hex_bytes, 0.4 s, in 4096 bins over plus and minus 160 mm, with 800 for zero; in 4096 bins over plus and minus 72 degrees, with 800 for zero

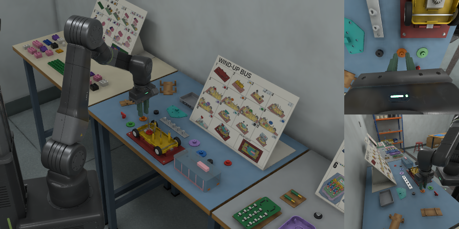R -118 1143 1676, 0 100 0, -72 0 -70, 21. Base. Camera 1980, 0 57 82, 100 0 0

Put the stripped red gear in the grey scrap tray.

8BB88539E8048007F1CF5800800800
